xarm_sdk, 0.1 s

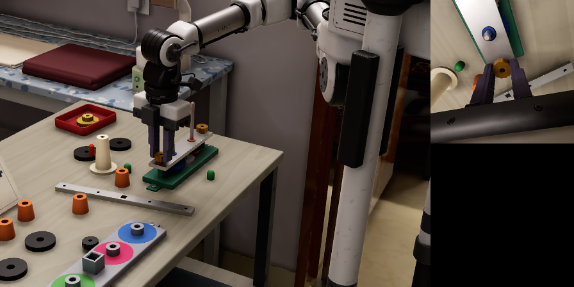R 584 137 70, 0 0 -100, -99 -16 0, 23. Base. Camera -397 1015 716, 62 -66 -43, -71 -70 4
arm.set_servo_cartesian([583.6, 137.3, 70.0, -179.7, 0.2, -80.9])
arm.set_gripper_position(176)
base.move(0.0, 0.0, 0.0)

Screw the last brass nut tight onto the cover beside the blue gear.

arm.set_servo_cartesian([583.4, 137.2, 68.1, -179.7, 0.2, -80.9])
arm.set_gripper_position(261)
